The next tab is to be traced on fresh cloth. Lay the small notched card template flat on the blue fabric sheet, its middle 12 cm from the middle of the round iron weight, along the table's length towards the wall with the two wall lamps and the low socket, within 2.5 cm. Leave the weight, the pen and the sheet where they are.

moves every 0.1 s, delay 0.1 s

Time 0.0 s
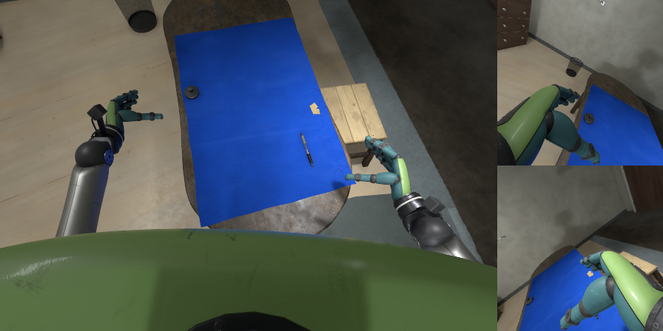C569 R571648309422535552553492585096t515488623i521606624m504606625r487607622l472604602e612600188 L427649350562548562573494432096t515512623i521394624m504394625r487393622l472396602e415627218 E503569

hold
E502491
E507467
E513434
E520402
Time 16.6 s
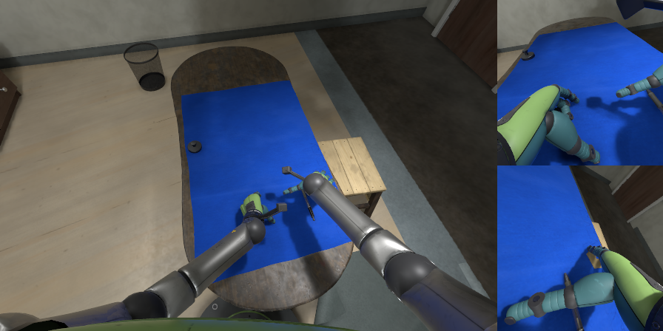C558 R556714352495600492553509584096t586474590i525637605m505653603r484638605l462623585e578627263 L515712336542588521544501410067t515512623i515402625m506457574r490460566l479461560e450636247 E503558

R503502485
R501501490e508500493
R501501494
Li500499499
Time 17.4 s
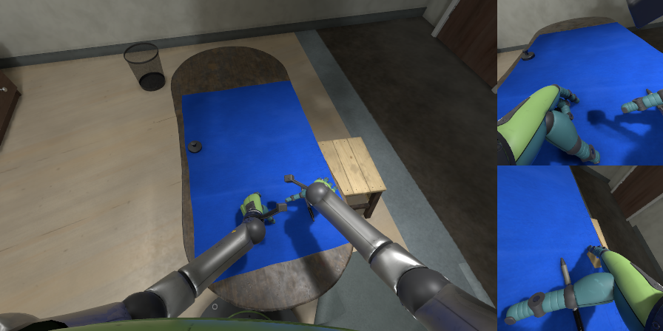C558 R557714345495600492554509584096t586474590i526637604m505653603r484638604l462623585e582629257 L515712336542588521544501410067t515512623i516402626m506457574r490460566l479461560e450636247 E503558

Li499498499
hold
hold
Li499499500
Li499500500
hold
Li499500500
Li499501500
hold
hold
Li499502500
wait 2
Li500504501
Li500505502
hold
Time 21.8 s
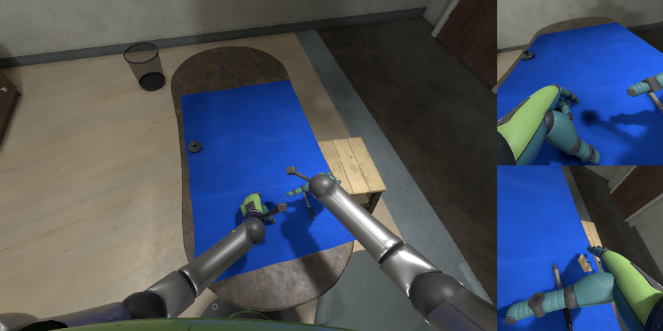C558 R557703345495599491554510584096t586474590i525636605m505652604r484637605l462623585e587628255 L515712336542588521544501410067t515512623i515403626m506457574r490460566l479461560e450636247 E503558

Rt442511529i492474516m501401488r505414496l512439515
Rt446514520i494478512m502419459r506416459l516421485
Rm503461456r504451446l513440461
Rt485505502l505476461
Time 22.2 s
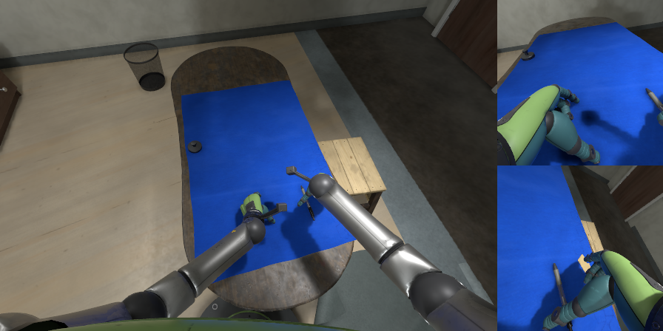C558 R557703345495599491554510584084t531482621i516611621m505552600r488553603l474563600e587628255 L515712336542588521544501410067t515512623i515402626m506457574r490460566l479461560e450636247 E503558

Rt495502501m500498493l501496485
Rm500500495r500500498l500500497
R500499500t499510502i500496502r500500499l500500497 L499500499i500502500
R500497500t499512502i499490502 L499494499
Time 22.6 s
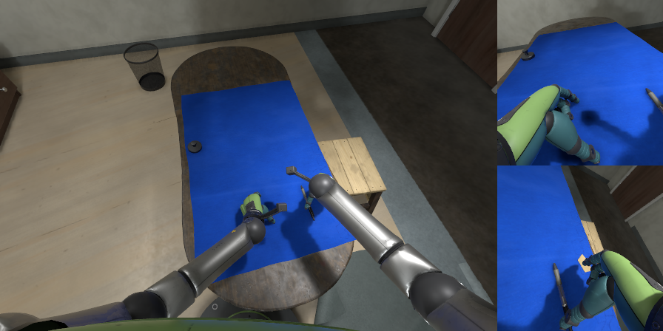C558 R557703345495599491554510584072t516487623i515606624m506543577r490540567l479539563e587628255 L515712336542588521544501410067t515512623i515402626m506457574r490460566l479461560e450636247 E503558

R501496500501500500500t500514501i500489501 L496485500
R502496501502502501500t500509500i500487498 L489475500i500494499
R502497501503503502500i500489492 L480469499i500491498
R503498502504504503500i500488485 L470467499501498499500i500491498e466501488
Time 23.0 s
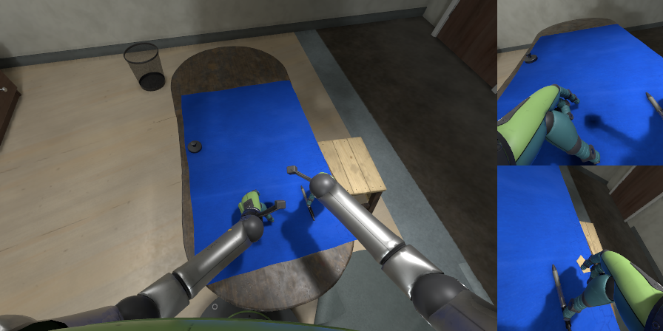C558 R558702345494600493555509583051t515502626i515592625m506544575r490540566l478539560e587628254 L512706335542588521544500410067t515512623i515403626m506457574r490460566l479461560e446637245 E503558

R505498502505506503500t500500497i501489485 L462469498501495498500e464499486
R506498503506507503500t500504494i500495492 L457471498501494497500e464497484
R507500503506507504500t501510486i501497496 L455475497502494497500e464495483
R508501504507508504500t500511484i500498499 L453478497502494498500e464493484
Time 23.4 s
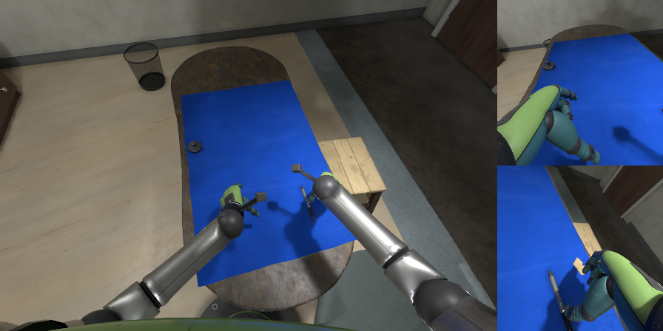C558 R559701346489599501561506579040t515505623i516577609m506544575r490540566l478539560e588628251 L497692335543587524549500413071t515512623i515394624m506457574r490460566l479461560e431637238 E503558

R509501505508508504500t500509488i500501500 L452481497501494498500
R510501505508509505500t499503500i501494498m500500499r500500499 L450483498501494497500
R511502505508509505500t499497501i500499499r500500501 L450485498502495497500
R511503507508509505500t500500499i500498499r500500501 L450486497502495498500e464485487
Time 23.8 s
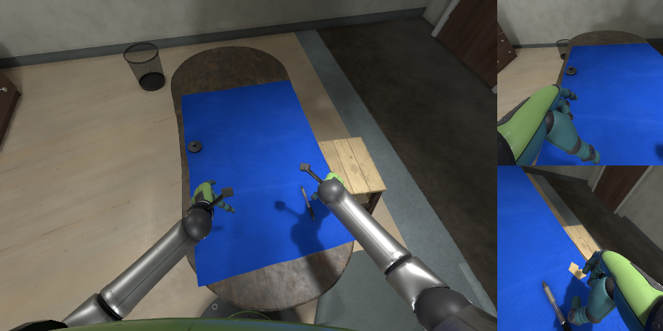C558 R563701348483598513570503571028t516517609i516576608m506544575r490540566l478539559e588629248 L476683334544585530557500418071t515512623i515394624m506457574r490460566l479461560e416633231 E503558

R511504507508509505500t501508496i501495499m500500498r500500499l501500498 L449488497501495499500e463482488
R511505507508509505500t502515495i502488496m500500497r500500497 L450490498501496498500e466481489
R512506507508509504500t500498499i499502501m500500501r499500500l500500501 L452492498501496498500e469481489
R512508507508508504500t500496499i499506502r500500501 L459494498
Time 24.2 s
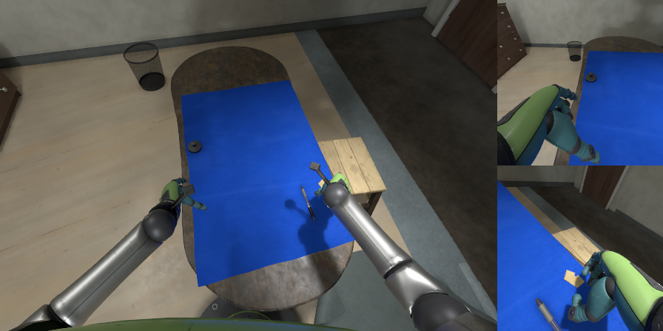C558 R567702352478594527579501561018t516523607i517569606m506544572r490540565l479539558e586631246 L453677332544583535562500422071t515512623i515394624m506457574r490460566l479461560e400626225 E503558

R512510507508508505500t500493500i499508502m500500502 L468496498500498500500
R510512505507508504500e492502502 L478497499
R507513503506507503500i500501500 L487499499
R504512502505505502500 L494500500
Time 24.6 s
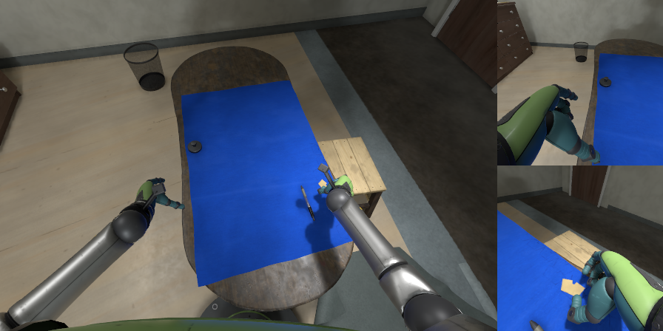C558 R572706355476588540586500551025t517519606i517575607m506544574r490540566l478539560e583632246 L439675332544582537565500424071t515512623i515394624m506457574r490460566l479461560e391619222 E503558

R502509501503503502500 L498500500
hold
hold
hold
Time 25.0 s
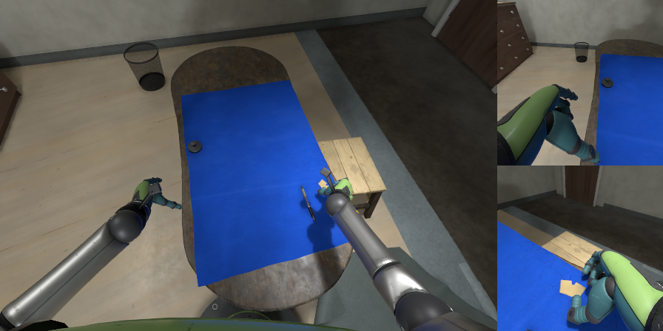C558 R574710356475586546588500547026t517518606i517575607m506544574r490540566l478539560e580632247 L437675332543582537565500424071t515512623i515394624m506457574r490460566l479461560e390618222 E503558

hold
R499502501
R498503502
R498503503
R499504504
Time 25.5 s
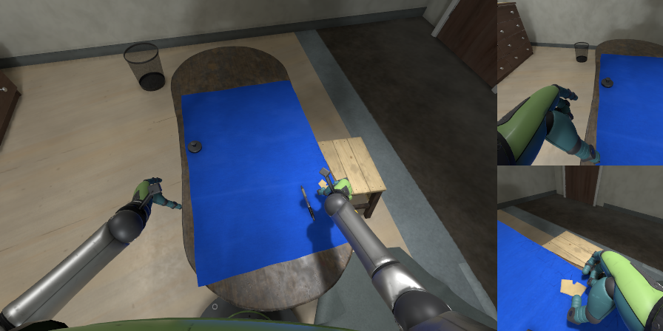C558 R573711357476586545588500547026t517518606i517575607m506544574r490540566l478539560e579632248 L438675332543582537565500424071t515512623i515394624m506457574r490460566l479461560e390618222 E503558

R499504503
R498504503
R498504503
R498504503
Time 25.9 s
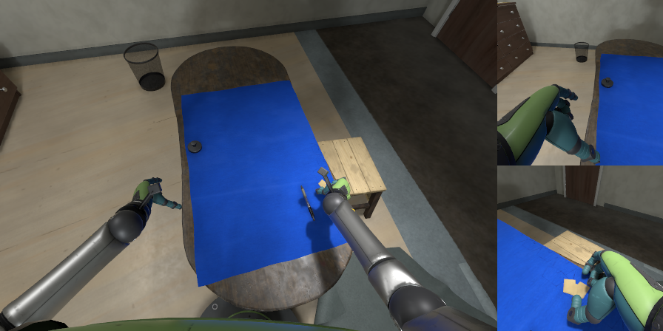C558 R572713358476586545588500547026t517518606i517575607m506544574r490540566l478539560e577632250 L438675332543582537565500424071t515512623i515394624m506457574r490460566l479461560e390618222 E503558

R498504503
R499504503
R499504502
R500505501
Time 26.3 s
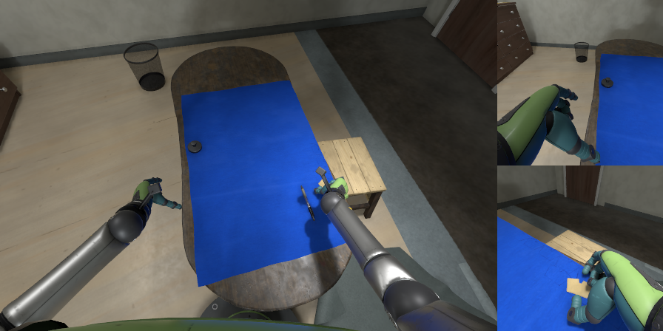C558 R572714360476586546588500547026t517518606i517575607m506544574r490540566l478539560e575632252 L438675332543582537565500424071t515512623i515394624m506457574r490460566l479461560e390618222 E503558

R500505500
R500505500
R500500499
hold
